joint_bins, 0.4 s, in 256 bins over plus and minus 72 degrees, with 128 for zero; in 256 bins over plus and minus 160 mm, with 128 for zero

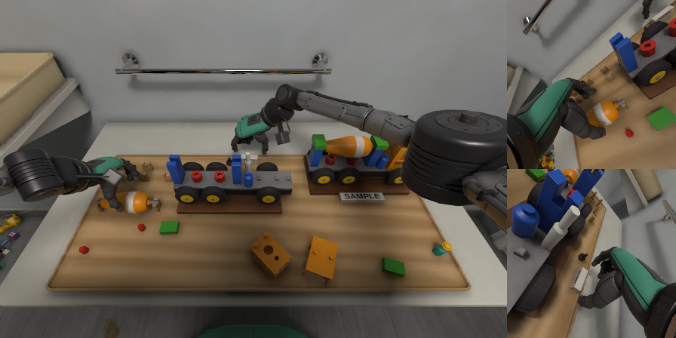R joints 83 11 -96 44 118 -47 -70, 626 12 796, 15 -1 -99, 8 100 0, 48, tips 15 3 124, 15 90 125, 6 43 74, -10 41 66, -21 39 59. L joints 90 85 -108 123 41 -45 59, 451 314 828, 0 0 -100, -100 2 0, 74, tips 15 -2 125, 24 -91 125, 6 -92 126, -10 -41 66, -22 -39 60. Torso joints 244. Base. Head 0 43. Camera 136 0 1291, 64 0 -77, 0 -100 0

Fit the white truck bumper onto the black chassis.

125 124 130 121 128 125 123 124 128 131 128 128 126 128 128 128 128 128 128 128 128 128 128 128 128 128 128 128 128 128 198 128 128 128 128 128 128 128 128 128 128 128 128 128 128 128 128 128 128 128 128 128
